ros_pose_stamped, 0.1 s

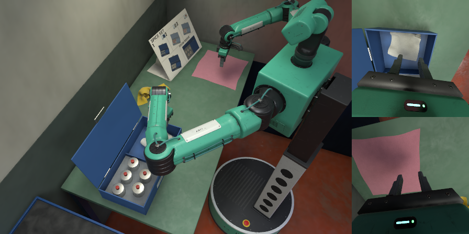R 529 -236 998, -1 0 -100, -34 94 0, 42. L 476 366 1025, -1 0 -100, -97 -23 1, 42. Base. Camera -140 946 2135, 41 -46 -78, -75 -66 -1
right_pose: {position: {x: 0.5293, y: -0.2358, z: 0.9985}, orientation: {x: 0.173, y: -0.985, z: 0.002, w: 0.003}}
right_gripper: {position: 0.0415}
left_pose: {position: {x: 0.4757, y: 0.3656, z: 1.0252}, orientation: {x: 0.785, y: -0.619, z: -0.003, w: 0.003}}
left_gripper: {position: 0.0419}
base: {forward: 0.0000, left: 0.0000, turn_left: 0.000}

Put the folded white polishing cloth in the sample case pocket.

right_pose: {position: {x: 0.5294, y: -0.2360, z: 0.9984}, orientation: {x: 0.173, y: -0.985, z: 0.001, w: 0.003}}
left_pose: {position: {x: 0.4761, y: 0.3730, z: 1.0223}, orientation: {x: 0.740, y: -0.673, z: -0.003, w: 0.003}}
